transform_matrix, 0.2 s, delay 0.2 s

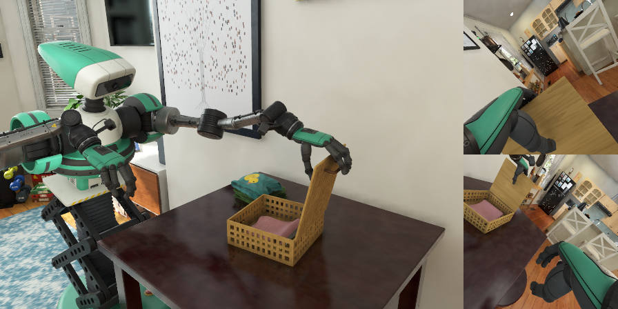R 471 -153 967, 17 2 -98, 97 17 17, 36, tips 15 21 124, 23 72 126, 7 73 125, -10 40 66, -21 39 59. L 856 227 995, 40 4 -92, -91 -9 -40, 80, tips 15 0 124, 21 -95 126, 4 -94 125, -12 -95 122, -27 -95 107. Camera 1264 -603 1352, -63 71 -32, 75 66 -3
right matrix: -0.174 0.970 0.171 0.471 0.985 0.173 0.025 -0.153 -0.006 0.173 -0.985 0.967; gripper: 0.036; thumb: 0.015 0.021 0.124; index: 0.023 0.072 0.126; middle: 0.007 0.073 0.125; ring: -0.010 0.040 0.066; little: -0.021 0.039 0.059
left matrix: 0.098 -0.913 0.396 0.856 -0.995 -0.088 0.043 0.227 -0.004 -0.399 -0.917 0.995; gripper: 0.080; thumb: 0.015 0.000 0.124; index: 0.021 -0.095 0.126; middle: 0.004 -0.094 0.125; ring: -0.012 -0.095 0.122; little: -0.027 -0.095 0.107

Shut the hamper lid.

right index: 0.023 0.073 0.125
left matrix: 0.097 -0.921 0.378 0.856 -0.995 -0.089 0.039 0.227 -0.002 -0.380 -0.925 0.988; thumb: 0.015 0.001 0.124; little: -0.027 -0.096 0.107
